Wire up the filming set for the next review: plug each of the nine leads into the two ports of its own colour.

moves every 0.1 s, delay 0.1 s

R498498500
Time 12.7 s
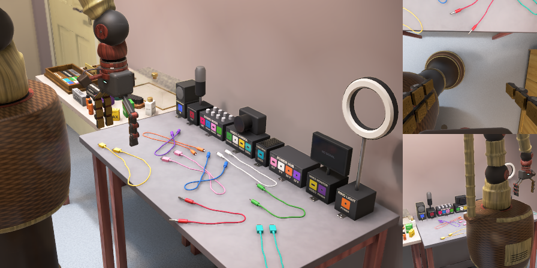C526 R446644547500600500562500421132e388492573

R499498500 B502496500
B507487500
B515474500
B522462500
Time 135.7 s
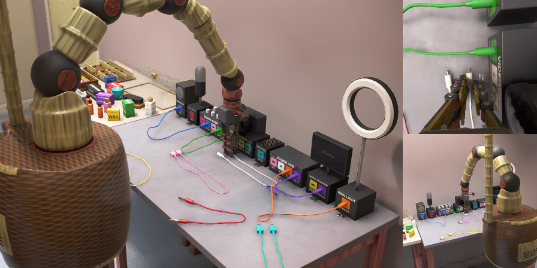C526 R525721679502600501584498554012e473571632

hold
hold
hold
R498498496
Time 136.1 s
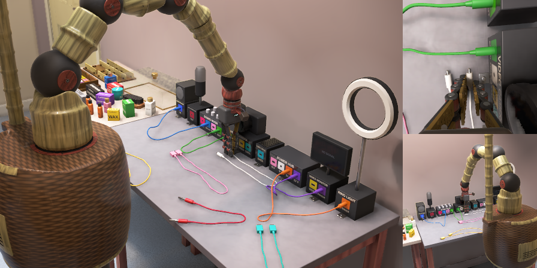C526 R525721679502600501584498554011e473571632

R498491495
R499480491500505502500
R500470486500510501500
R500472474500519500500
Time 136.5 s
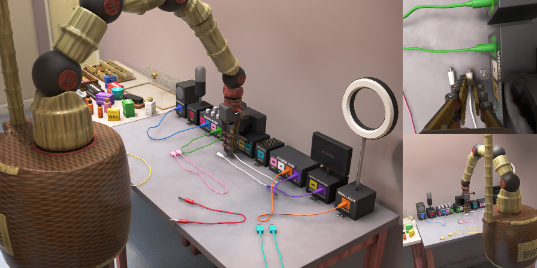C526 R525715676499600500588500548011e472566629

R501483462500528500500
R504494452500537500500
R508499449500542500500
R512501450499543500500
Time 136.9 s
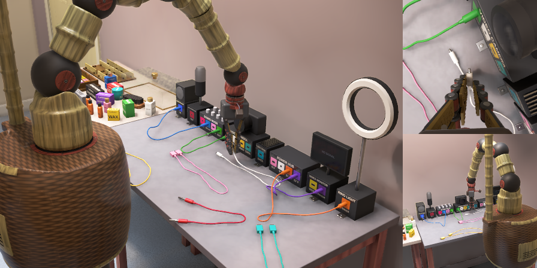C526 R527711659500600501600500503011e473559620

R517499453499543500500
R523494458499543500500
R528490461499543500500
R534486466499540500500
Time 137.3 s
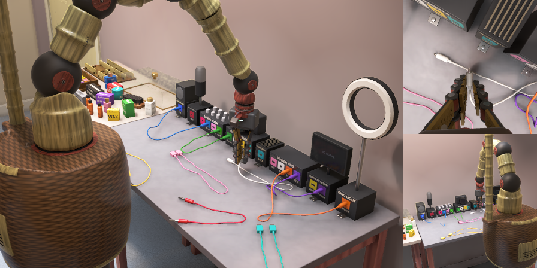C526 R536710642500600501584501446011e478558610

R537485469499534500500
R536490475500524499500
R532497481500515499500
R523507490
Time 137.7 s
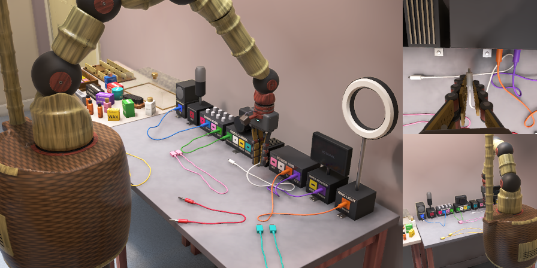C526 R549707632500600501560501420011e483558604

R515514498499502499500
R507515502
R502509502500500499500
R499503501
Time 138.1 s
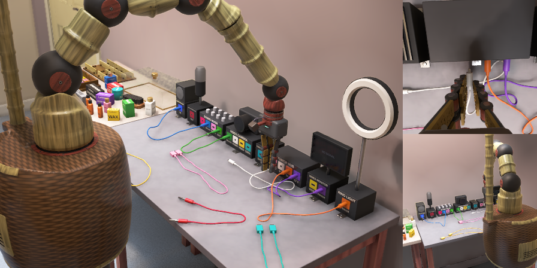C526 R555712631500600500557500418011e488565604

hold
R499498500
hold
hold
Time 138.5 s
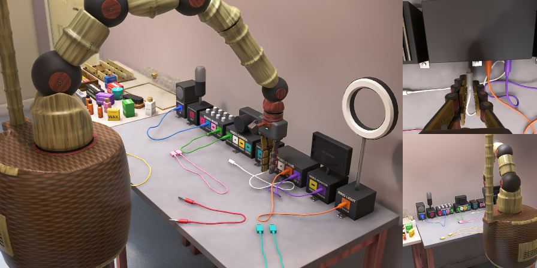C526 R555713631500600501557501418011e488566604

Re501509502
hold
hold
R502497502500499500500
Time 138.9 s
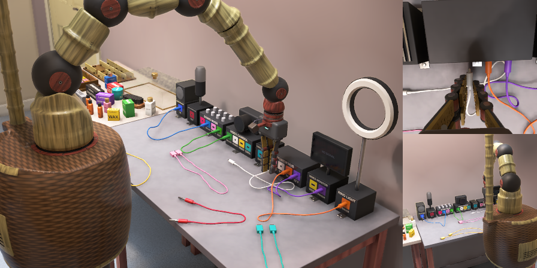C526 R555713631500600501557500418011e488566603

R505498504
R506498506499499500500
R505498505
R505498504
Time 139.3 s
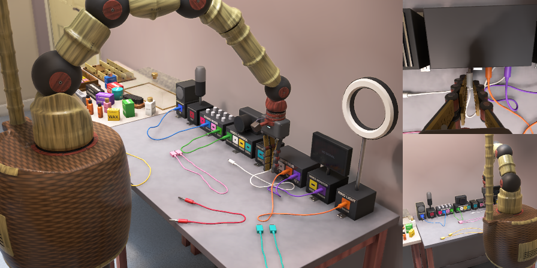C526 R558713633500600500558500419011e489568605

R504498503
R504497503501500499500
R504496504
R505496504
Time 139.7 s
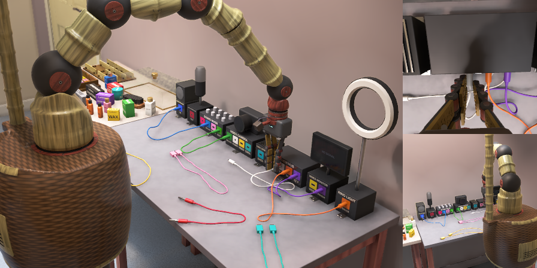C526 R559713634500600500558500419011e489569605

R506496505501500498500
hold
R505496504
hold
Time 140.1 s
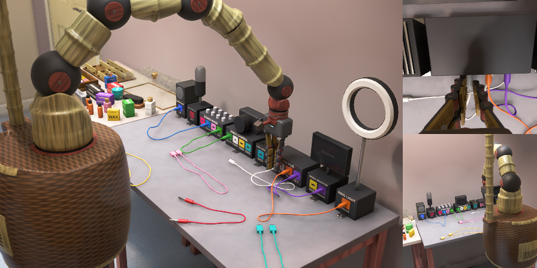C526 R559712635500600500558500419011e490569605

hold
R508496506
R511495507
R512494509502500497500
R513493509503500496500
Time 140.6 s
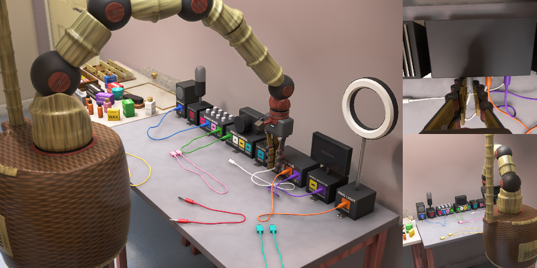C526 R560712635499600500558500419011e491571606

hold
hold
R508494506
R503495503501500497500
